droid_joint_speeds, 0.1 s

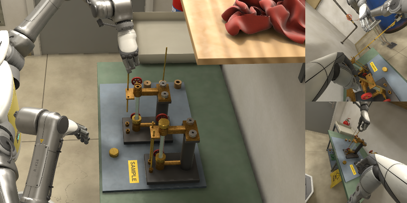R joints 43 89 15 131 -63 93 -153, 313 -260 298, 0 0 -100, 79 61 0, 104, tips 9 -10 133, 25 112 135, 7 113 135, -11 113 131. L joints 111 69 -73 112 128 -56 -21, 552 70 329, 17 -7 -98, -4 100 -8, 0, tips 18 -42 122, 19 -59 123, 7 -47 71, -11 -41 67. Torso joints 627. Base. Camera 385 -1308 1472, 14 72 -68, 99 -14 5

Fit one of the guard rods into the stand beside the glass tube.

[0.00, 0.00, -0.01, 0.00, 0.00, 0.00, 0.00, 0.00, 0.000, 0.000, 0.000, 0.000, 0.000, 0.000, 0.000, 0.000, 0.000, 0.000, 0.000, 0.000, -0.19, 0.04, -0.07, 0.21, -0.20, 0.21, 0.03, 1.00, 0.000, 0.000, 0.000, 0.000, 0.000, 0.000, 0.000, 0.000, 0.000, 0.000, 0.000, 0.000, 0.000, 0.000, 0.000, 0.00]
